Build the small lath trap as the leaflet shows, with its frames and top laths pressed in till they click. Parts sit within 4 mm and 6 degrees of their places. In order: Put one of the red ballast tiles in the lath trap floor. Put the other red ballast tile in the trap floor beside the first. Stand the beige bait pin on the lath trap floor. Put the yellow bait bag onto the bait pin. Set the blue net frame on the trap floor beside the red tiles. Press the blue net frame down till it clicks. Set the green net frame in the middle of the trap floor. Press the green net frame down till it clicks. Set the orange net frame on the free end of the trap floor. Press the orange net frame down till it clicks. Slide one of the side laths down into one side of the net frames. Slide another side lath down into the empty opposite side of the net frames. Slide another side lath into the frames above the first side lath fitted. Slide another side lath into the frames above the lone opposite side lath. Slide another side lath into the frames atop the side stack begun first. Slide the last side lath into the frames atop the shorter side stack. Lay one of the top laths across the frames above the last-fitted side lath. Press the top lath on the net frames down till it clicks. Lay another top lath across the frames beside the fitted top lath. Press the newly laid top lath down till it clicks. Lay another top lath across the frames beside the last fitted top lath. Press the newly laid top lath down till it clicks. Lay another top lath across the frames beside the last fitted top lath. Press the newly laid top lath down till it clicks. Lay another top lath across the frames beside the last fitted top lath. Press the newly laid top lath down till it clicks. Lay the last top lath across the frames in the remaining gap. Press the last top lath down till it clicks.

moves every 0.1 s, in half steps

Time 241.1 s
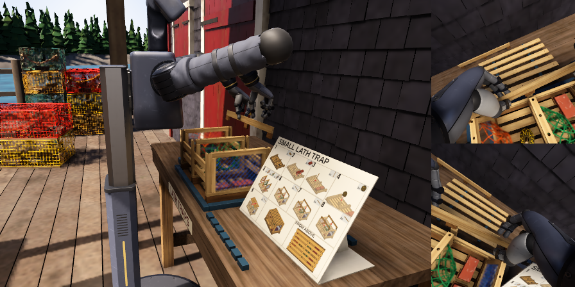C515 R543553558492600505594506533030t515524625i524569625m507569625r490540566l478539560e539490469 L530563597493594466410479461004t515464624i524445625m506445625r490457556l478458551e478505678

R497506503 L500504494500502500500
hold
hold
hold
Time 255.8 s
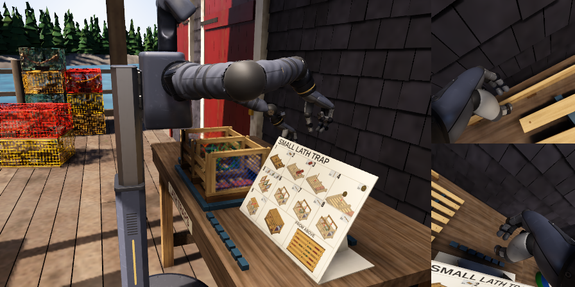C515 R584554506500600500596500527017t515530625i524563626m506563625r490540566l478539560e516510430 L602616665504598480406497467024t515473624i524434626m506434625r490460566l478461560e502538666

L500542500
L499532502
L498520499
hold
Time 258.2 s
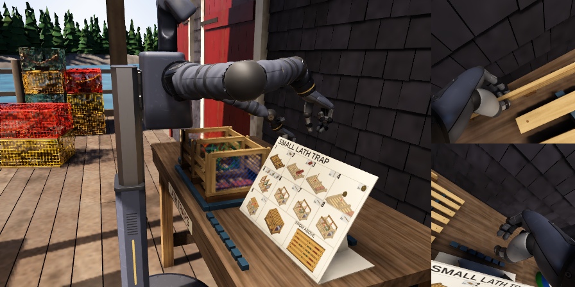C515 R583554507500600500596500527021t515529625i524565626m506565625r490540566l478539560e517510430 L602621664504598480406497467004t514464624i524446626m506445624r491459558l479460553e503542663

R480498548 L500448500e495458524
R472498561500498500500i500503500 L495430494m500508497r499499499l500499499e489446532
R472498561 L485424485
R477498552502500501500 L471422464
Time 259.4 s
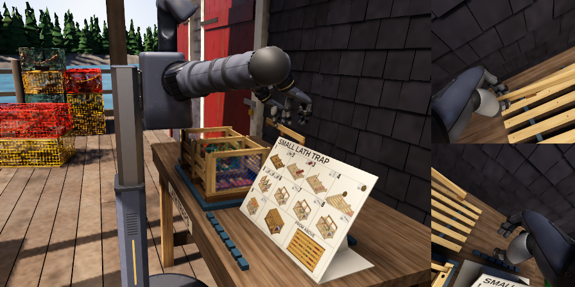C515 R573554531499600502596500528029t515525625i524569626m506569625r490540566l478539560e532502443 L578577632506597478407498464004t514464624i524446626m507444625r490458556l478458551e487515681

R490500520 L450442429e496470501
R492498521 L454446435498500501500
R493498519500498500500 L458452442t504480493r500499499
R494500515 L466462453498500501500
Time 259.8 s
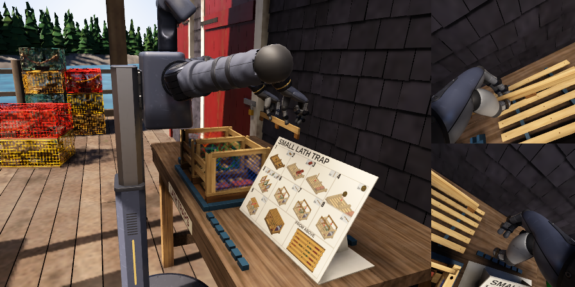C515 R571554535499600502596500529029t515525625i524569626m506569625r490540566l478539560e535501446 L568566619506597477407497464004t514464624i524446626m507444625r490457556l478458551e487509681

R495500511 L472468461
R498500508 L481476472
R499500504 L487486482
R499500502 L492492491
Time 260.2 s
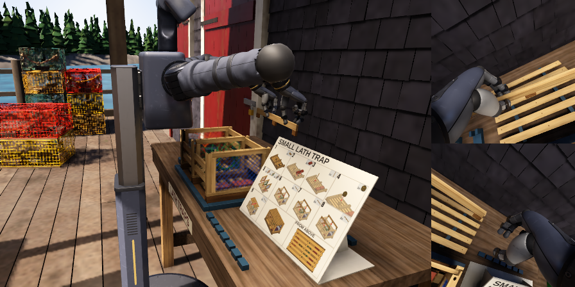C515 R570554537499600502596500529029t515525625i524569626m506569625r490540566l478539560e536501448 L564562613506597476407497464004t515464624i524446626m507444625r490457556l478458551e488507680

hold
hold
hold
hold
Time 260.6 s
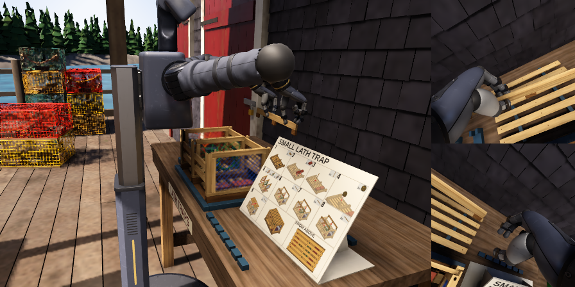C515 R570554537499600502596500529029t515525625i524569626m506569625r490540566l478539560e536501448 L564562613505597476407496464004t515464624i524446626m507444625r490457556l478458551e488507680

hold
B494500500
L500500500 B484500501
B472500502
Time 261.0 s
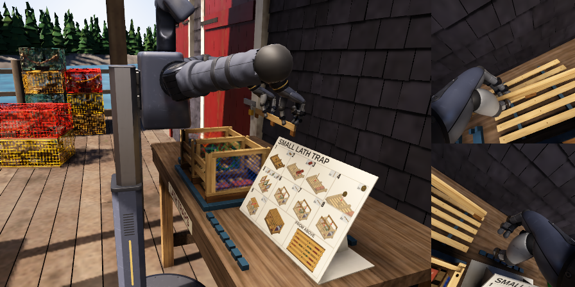C515 R567554536499600502596501529029t515525625i524569626m506569625r490540566l478539560e533501447 L560562613505597476407496464004t515464624i524446626m507444625r490457556l478458551e485507679

L488494497499500498500 B461500502
Lt505480493 B452500503
B445500503
B440500504
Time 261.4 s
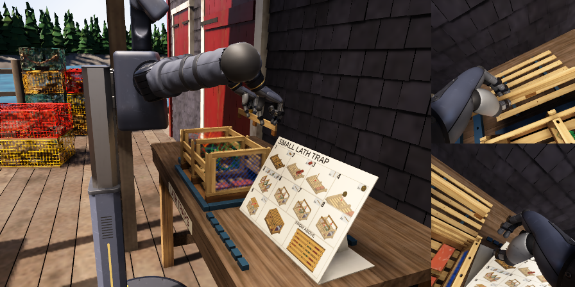C515 R545554531499600502595500530029t515525625i524569626m506569625r490540566l478539560e515500442 L537562607506597476407497463004t515464624i524446626m507445625r490457556l478458551e464507674

B437500504
B435500504
B436500504
B440500504
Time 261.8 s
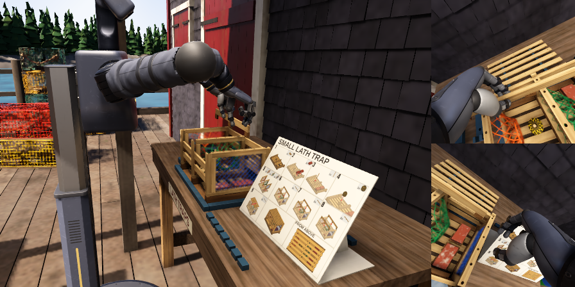C515 R518553524499600502595500531029t515525625i524569626m506569625r490540566l478539560e488501435 L509562600506597476408497462004t515464624i524446626m507445625r490457556l478458551e435507666

B446500503
B453500503
B462500502
R506502502 B472500502
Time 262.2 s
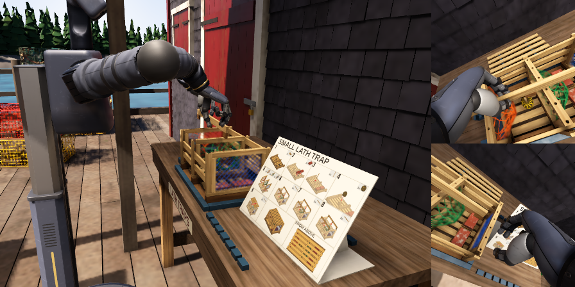C515 R499553519500600502595500532029t515525625i524569626m506569625r490540566l478539560e469501430 L490561595507597476408497461004t515464624i524446626m507445625r490457556l478458551e414507660

B484500501
Li497514494
hold
hold
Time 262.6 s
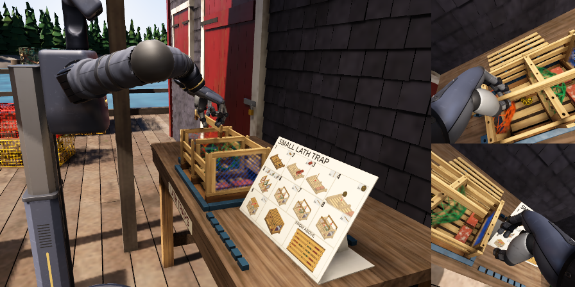C515 R497554519499600502595500532029t515525625i524569626m506569625r490540566l478539560e466500429 L488562595507597476408497461004t515464625i525446626m507444625r490457556l478458551e410507659

hold
hold
hold
hold
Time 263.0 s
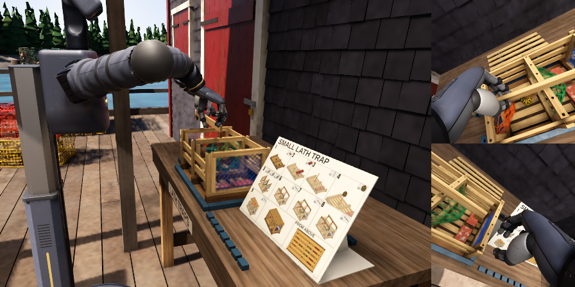C515 R497553518499600502595500532029t515525625i524569626m506569625r490540566l478539560e466500429 L488561595507597476408497461004t515464625i525447626m507444625r490457556l478458551e410507659

hold
R493502527502498501500 L488502479502498501500
R481500553 L472502457503496499500
R474498561504498501500 L463502446503496499500
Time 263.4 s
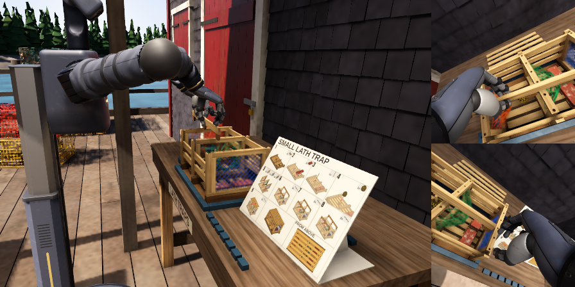C515 R495554526499600503594500533029t515525625i524569626m506569625r490540566l478539560e469499433 L484562589508597477409498459004t515464625i525447626m507445625r490457556l478458551e412507658

R472498562504498501500 L460504447501496498500
R476500555504498501500e526484555 L463504450
R481500544 L471504459
R486500531 L479504472500498500500
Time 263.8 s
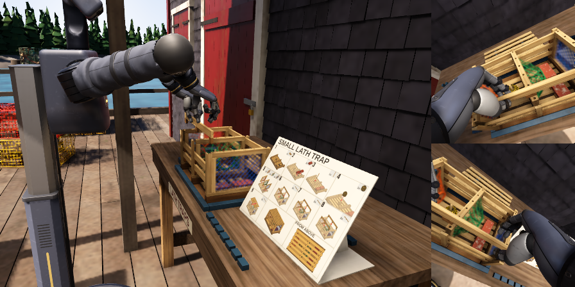C515 R490553537498600505594500534029t515525625i524569626m506569625r490540566l478539560e475496445 L477563579509597478409498458004t515464625i525447626m507445625r490457556l478458551e418507654

R489500520502498501500 L487502481
R495500509 L493500489
hold
hold
hold
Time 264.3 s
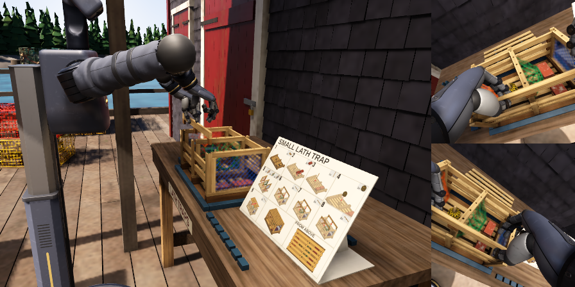C515 R489554539498600506594500535029t515525625i524569626m506569625r490540566l478539560e476496447 L476563577509597478410499457004t515464625i525447626m507445625r490457556l478458551e420507653

Lt506480493i495514494
hold
hold
L499498502
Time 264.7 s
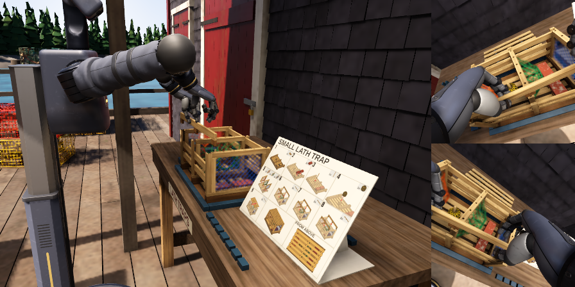C515 R489554539498600506594500535029t515525625i524569626m506569625r490540566l478539560e476496447 L476563577509597478410498457004t516464625i524446626m507445625r490457556l478458551e420507653

hold
hold
L498500499
hold
R499510502t500502500i500498500m500498500 L498510499498504499500e494502504
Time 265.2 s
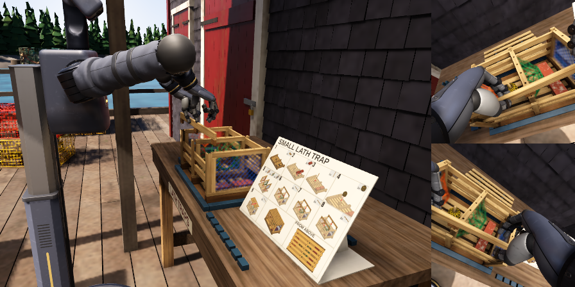C515 R489554539498600506594500535029t515525625i524569626m506569625r490540566l478539560e476496447 L476563577509597478410499457004t516464625i524446626m507445625r490457556l478458551e420507653

R499528502 L499530497495512496500e485514514
R500542500t500501500 L498534499495514496500t504479492m499506497e486524512
R500550500 L497520501496508499500
R498552499 L500508500498504499500
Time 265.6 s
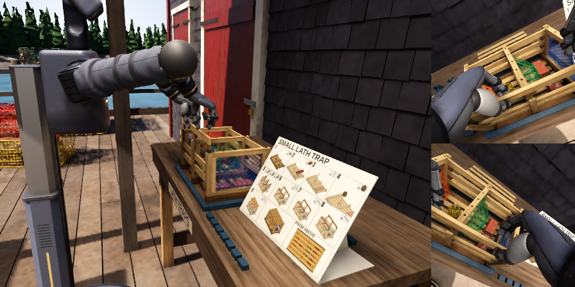C515 R489562539498600506594500535026t515526625i524567626m506567625r490540566l478539560e478500448 L475569577509596474407499464004t516464625i524446626m507445625r490457556l478458551e417510655

R498548499
R500532500
R500514500
Re500494500
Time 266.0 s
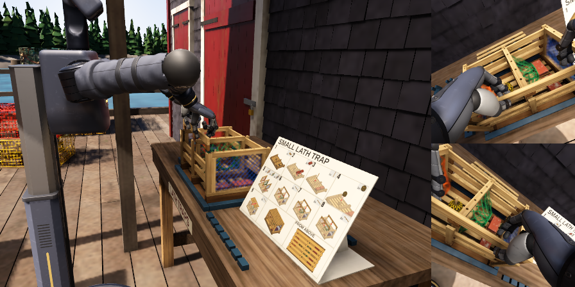C515 R489569539498600506594500535026t515526625i524567626m506567625r490540566l478539560e479505449 L476569577509596474406499465004t516464625i524446626m507445625r490457556l478458551e417511655

hold
Rt500505500i500494500m500495500
hold
Rt500505500i500494500m500495500
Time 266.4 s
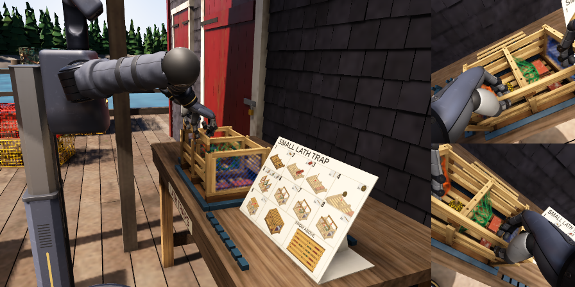C515 R489569539498600506594500535019t515530625i524563626m506563625r490540566l478539560e479504449 L476569577509596474406499465004t516464625i524446626m507445625r490457556l478458551e417511655

Rt500505500i500494500m500495500
Rt500505500i500494500m500495500
Rt500505500i500494500m500495500
Rt500505500i500494500m500495500
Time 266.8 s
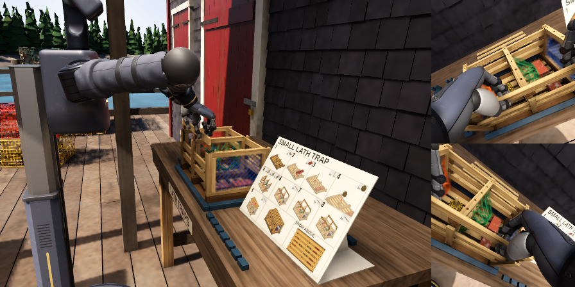C515 R489569539498600506594500535008t515534625i524557626m506558625r490540566l478539560e479504449 L476569577509596474406499465004t516464625i524446626m507445625r490457556l478458551e417511655

Rt500501500i500499500m500495500
Ri499499499m500497500
Rt501511497i498494498m500497498r500500499
Rt501519493i498490496m499495496r500500497l501501498 Lt504480493
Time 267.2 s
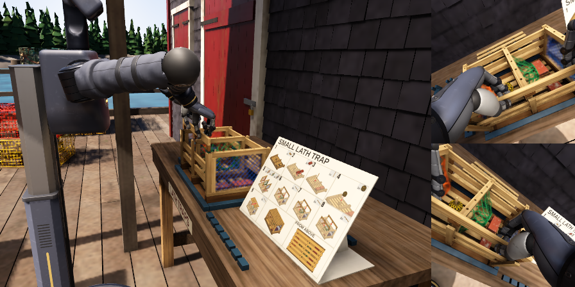C515 R489569539498600506594500535006t515534625i524555626m506555626r490540566l478539560e479504449 L476569577509596474406499465004t516464625i524446626m507445625r490457556l478458551e417511655

Rt502524491i498488496m499492495
Rr500500497l501501497
Rr500500497
Ri497488495l501500498
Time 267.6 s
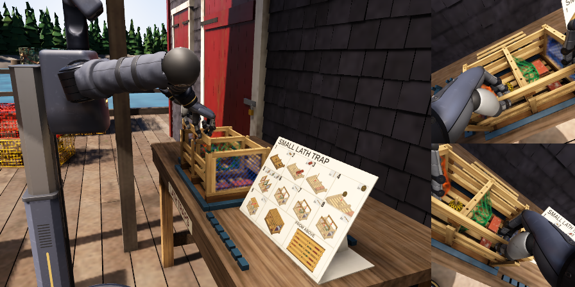C515 R489569539498600506594500535004t515536625i525554626m506555625r490540562l479540556e479504449 L476569577509596474406499465004t516464625i524446626m507445625r490457556l478458551e417511655

Rr500500497l500500498
hold
Rr500501497l500500498
R500502500 L500500500
R500506500r500501498l500501498 L500504500501500498500
R500508500 L500508500
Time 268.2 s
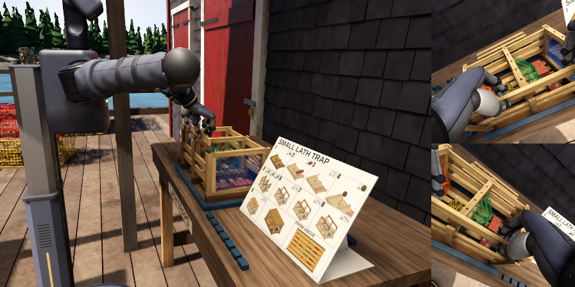C515 R489570539498600506594500534004t515536625i525554626m506555625r490541558l478540553e479504449 L476569577509596474406500465004t516464625i524446626m507445625r490457556l478458551e417511655

R500510500501500498500 L500510500
R500510500r500501499l500501499 L500508500t503480493m499505498
R498510499 L498508499
R500510500 L498510499
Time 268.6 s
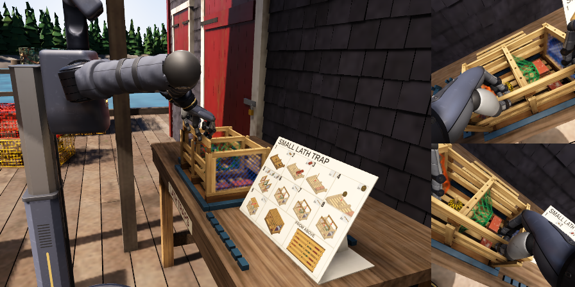C515 R489572539499600506594499534004t515536625i525554626m506555625r490542557l478542552e479506449 L476572577509596474406500465004t515464625i524446626m506445625r490457556l478458551e418512655

R500510500r499501499l500500499 L500510500
R500508500 L500508500
R500506500 L500506500
hold
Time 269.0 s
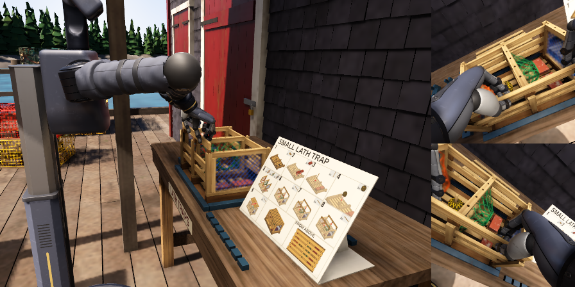C515 R489574539499600506594499534004t515536625i525554626m506555625r490542556l478542551e479507449 L476574577509596474406500465004t515464625i524446626m506445625r490457556l478458551e418514655

hold
R498500499
hold
R500510500 L500508500
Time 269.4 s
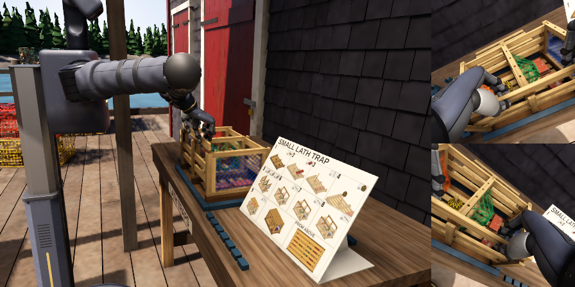C515 R489574539499600506594499534004t515536625i525554626m506555625r489543556l478542551e479507449 L476574577509596474406500465004t515464625i524446626m506445625r490457555l478458551e418514655

R500526500 L500524500
R500536500 L500536500
R500540500 L500540500e505518497
R500536500e504514508 L500536500
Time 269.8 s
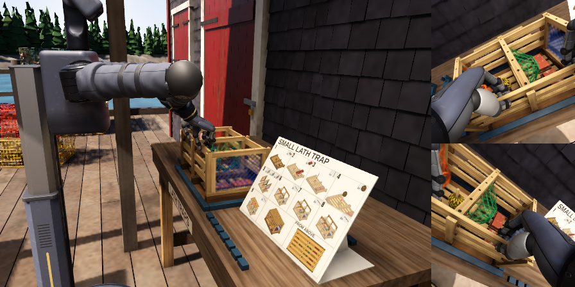C515 R489582539498600506594499534004t515536625i525554626m506555625r489543556l478542551e480512450 L476582577509596474406500465004t515464625i524446626m506445625r490457556l478458551e419518655

R498526499 L500524500
R500512500 L497514501
hold
L500500500
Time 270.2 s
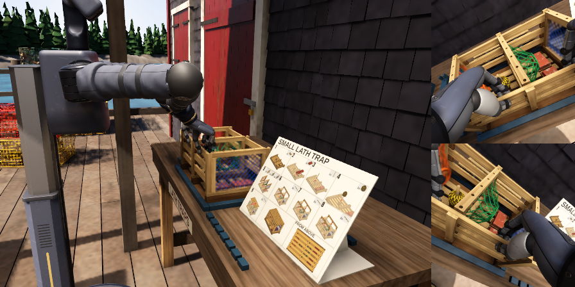C515 R489584539499600506594499534004t515536625i525554626m506555625r489543556l478542551e481513451 L476584577509596474406500465004t515464625i524446626m506445625r490457556l478458551e419520654

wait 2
Rt501511496i498494498m500496498 Lt501490497i498508497m500502499
Rt499500500i500499500m500499500 Lt501500500i500501500m500501500
Rt500499500i500502500m500502500 Lt500501500i500498500m500498500
Rt500498500i500503500m500503500 Lt500502500i500497500m500497500
Rt500497500i500504500m500504500 Lt500503500i500496500m500496500
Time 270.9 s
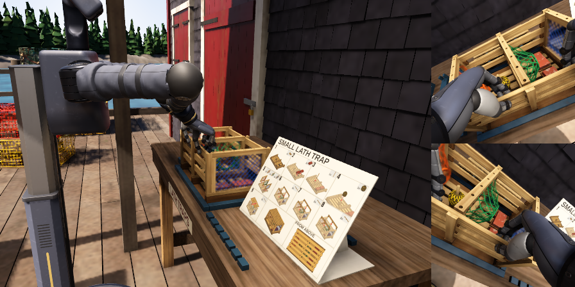C515 R489584539499600506594499534008t515534625i525556626m506557625r489543556l478542551e481513451 L476584577509596474406500465008t515467625i524444626m506443625r490457556l478458551e419520654

Rt500494499i500509499m500506500r500499502l500499501 Lt500506499i500491499m500494500r500501502l500501501
Rt500497499i500507499r501497503l501497503 Lt500503499i500493499r500502506l501503503
R498500499i499504500r500498506l501498505 Li500496500r500501504l501502505
Ri499500500r500499504 Lr500503504l500501503
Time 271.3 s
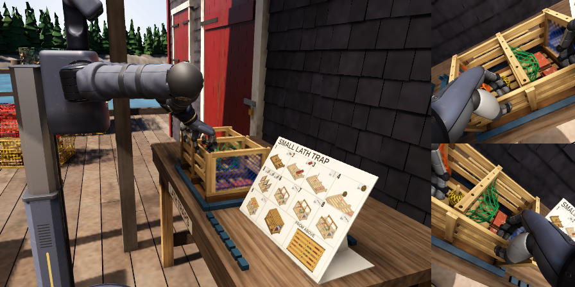C515 R489585539499600506594499534019t515530624i524564625m506562625r490540559l478539554e481513451 L476584577509596474406500465019t515470624i524436625m506437625r490459560l479461554e419520654

Rm500501500r500500503 Li500501500r500501505l500500502
R500488500r500500502l501500502 L500488500l500500502
R500468500r500500502 L500468500r500499503
R500454500t500493500i500507500m500508500r500500502l500500502 L500450500t500507500i500492500m500492500r500500502l500500502
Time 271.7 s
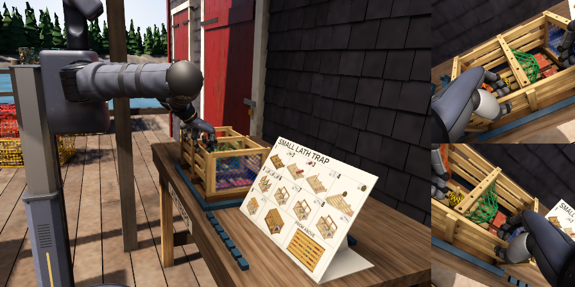C515 R489581539499600506594499534019t515530624i524563625m506563625r490540563l479539557e480511450 L476581577509596474406500465018t515470624i524437625m506437625r490460565l478461557e418518655

R500452500r500500502l500500502 L498440499
R514456502499500502500i500506500r500500502 L510446509l500500502
R538468506495502503500r500500502l501500502e499474508 L532466525l501500502
R554480509493502502500e503478511 L542486532
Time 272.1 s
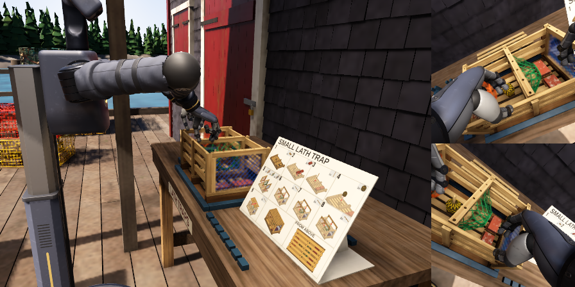C515 R493572539498600505594500534033t515523624i524570625m506571625r490540565l479539559e479506450 L479571579509596474406500465033t515477624i524429626m506429625r490460566l478461559e416512656

R554490509495502503500e503488511 L538498531499500502500
R538496506497502501500 L523504520
R515498500 L508502507
hold
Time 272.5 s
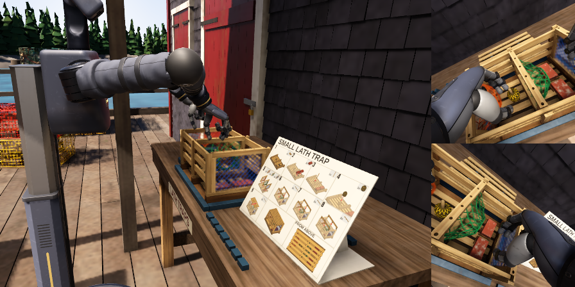C515 R501571541496600502594503533033t515523624i524571625m506571625r490540566l479539560e480504452 L484571584508596474406499465033t515477624i524429626m506429625r490460566l479461560e415512657

hold
hold
B503500500
B511500501
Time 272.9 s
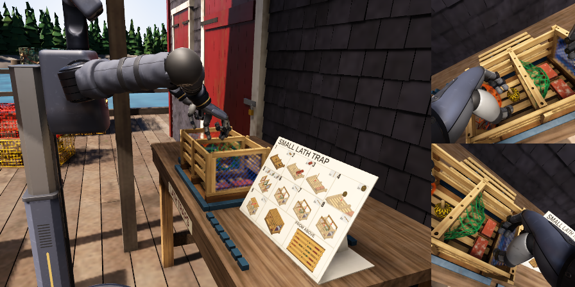C515 R501571541497600502594502533033t515523624i524571625m506571625r490540566l479539560e480504452 L484570584509596474406499465033t515477624i524429626m506429625r490460566l479461560e416512657

B522500502
B533500503
B543500504
B551500505
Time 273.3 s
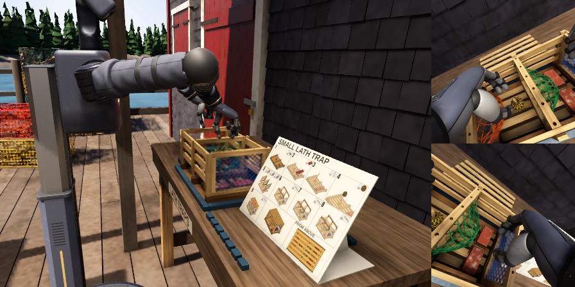C515 R513570546497600502594502533033t515523624i524571625m506571625r490540566l479539560e494504457 L496570589509596474407499464033t515477624i524429626m506429625r490460566l479461560e427512661

B557500505
B560500506
B562500506
B561500506
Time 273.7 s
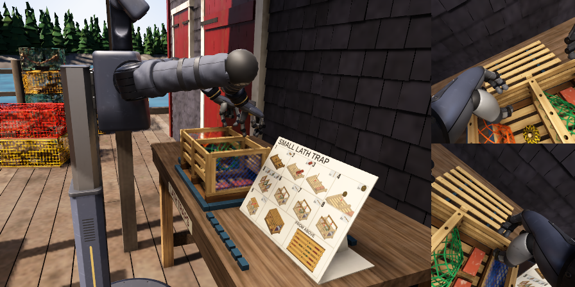C515 R539571556497600502594502535033t515523624i524571625m506571625r490540566l479539560e520504467 L521571599509596474407499463033t515477624i524429626m506429625r490460566l479461560e450512670

B557500506
B551500505
B544500504
B535500503
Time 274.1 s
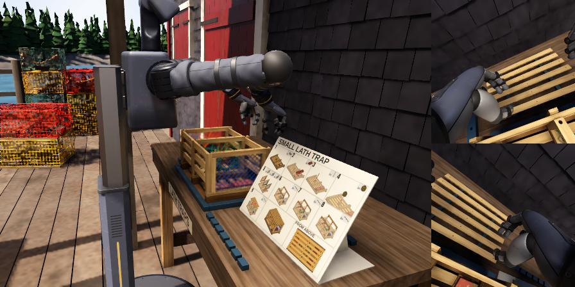C515 R561571566496600502593503536033t515523624i524571625m506571625r490540566l479539560e543504476 L542571609509596474408499462033t515477624i524429626m506429625r490460566l479461560e470512679

B525500503
B513500502
hold
hold
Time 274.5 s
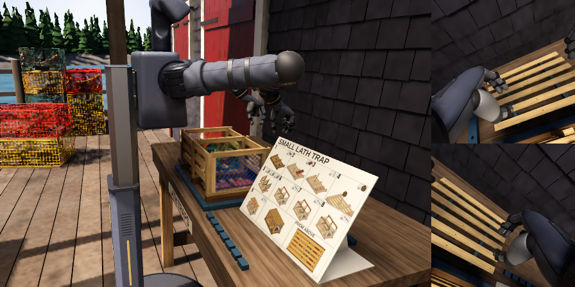C515 R567571569496600502593503537033t515523624i524571625m506571625r490540566l479539560e550504479 L549571612509596474408499461033t515477624i524429626m506429625r490460566l479461560e476512681

hold
hold
hold
hold
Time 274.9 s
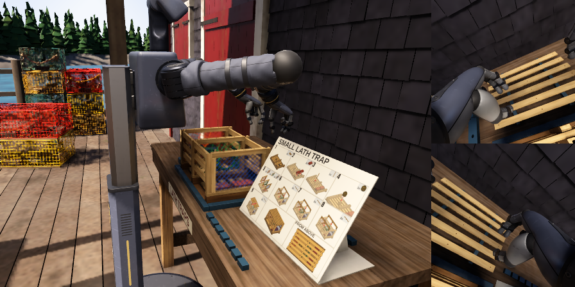C515 R566571569497600502593502537033t515523624i524571625m506571625r490540566l479539560e549504479 L548571611510596475408499461033t515477624i524429626m506429625r490460566l479461560e476512681

hold
hold
R516510502 L517510511504500501500
R540524506 L542526526505502504500
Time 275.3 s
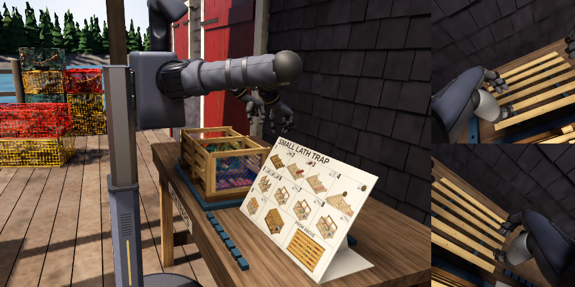C515 R568572569497600502593502537033t515523624i524571625m506571625r490540566l479539560e550505479 L549571612510597476408499461033t515477624i524429626m506429625r490460566l479461560e476512681

R562536510497502501500 L563540538507504505500
R576544513 L573546544509504505500e528510481
R580548515e510522529 L574546547511502506500e535508475
R579546512498500499500e511520534 L574544547511502506500e536512471
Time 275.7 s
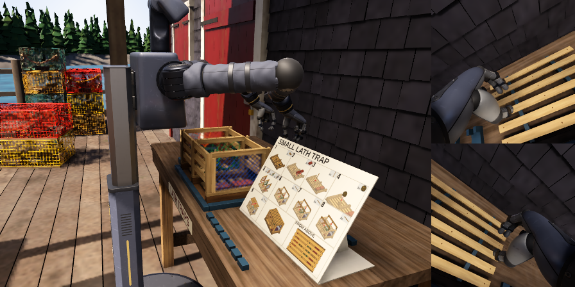C515 R583581572496600501593504536033t515523624i524571625m506571625r490540566l479539560e552510484 L564581622504598482407497463033t515477624i524429626m506429625r490460566l479461560e482515677

R581546513498502499500e511526540 L572546546511502506500
R582550514e510532542 L574546549511504504500
R584552516e510536547 L574550549511504504500
R582556515498500499500 L572554546511502504500
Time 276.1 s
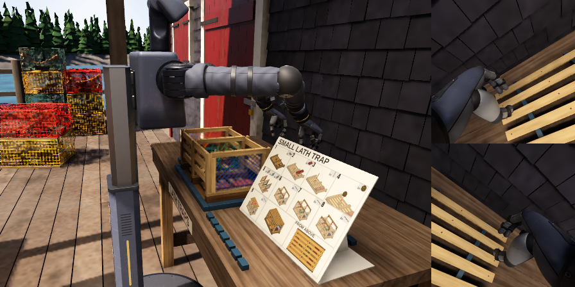C515 R601592574495600499594505535033t515523624i524571625m506571625r490540566l479539560e554516494 L580591632499599489406495465033t515477624i524429626m506429625r490460566l479461560e491519670

R574564513 L564564541509502503500
R566570512498502499500 L557570536509502503500
R552576511 L547578528507502503500
R538578508 L534580519506502502500
